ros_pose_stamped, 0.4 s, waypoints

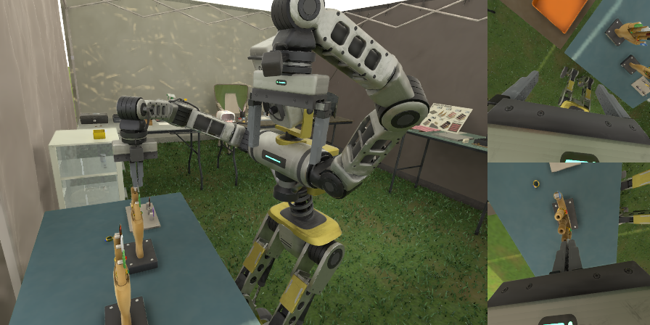R 518 -111 270, 0 0 -100, -99 16 0, 3. L 390 330 478, 0 0 -100, 28 -96 0, 110. Base. Camera 716 672 612, -55 -76 -33, -82 57 5
right_pose: {position: {x: 0.5183, y: -0.1109, z: 0.2704}, orientation: {x: 0.649, y: -0.761, z: -0.001, w: 0.001}}
right_gripper: {position: 0.0032}
left_pose: {position: {x: 0.3897, y: 0.3299, z: 0.4776}, orientation: {x: 0.990, y: 0.141, z: 0.002, w: 0.001}}
left_gripper: {position: 0.1100}
base: {forward: 0.0000, left: 0.0000, turn_left: 0.000}

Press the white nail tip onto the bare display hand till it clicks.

right_pose: {position: {x: 0.5185, y: -0.1116, z: 0.2520}, orientation: {x: 0.649, y: -0.761, z: 0.000, w: 0.001}}
right_gripper: {position: 0.0000}
left_pose: {position: {x: 0.3894, y: 0.3301, z: 0.4778}, orientation: {x: 0.990, y: 0.141, z: 0.002, w: 0.001}}
base: {forward: -0.0001, left: 0.0000, turn_left: 0.000}
